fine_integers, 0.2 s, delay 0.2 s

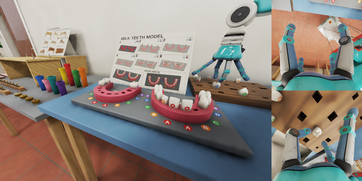R 326 -544 871, 0 1 -100, -61 79 0, 44, tips 0 -29 123, 89 0 114, 0 29 123, -95 0 110. L 391 91 1091, 0 0 -100, 0 -100 0, 126, tips 0 73 123, 73 0 123, 0 -73 123, -73 0 123. Base. Head -29 23. Camera 159 -44 975, 81 -44 -39, -48 -88 0
32569,-54382,87139,-10180,29674,106,4405,0,-2866,12313,8913,0,11448,0,2880,12342,-9480,0,10986,39123,9050,109072,-31415,0,22,12610,0,7273,12312,7278,0,12309,0,-7278,12309,-7280,0,12308,0,0,0,-4982,4013

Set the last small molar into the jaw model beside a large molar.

32457,-54386,86455,-10346,29669,-19,3893,0,-2466,12313,9613,0,10848,0,2380,12342,-9689,0,10780,39116,9057,109074,-31411,-2,6,12610,0,7273,12311,7278,0,12309,0,-7278,12309,-7280,0,12308,19,-5,0,-4980,4017
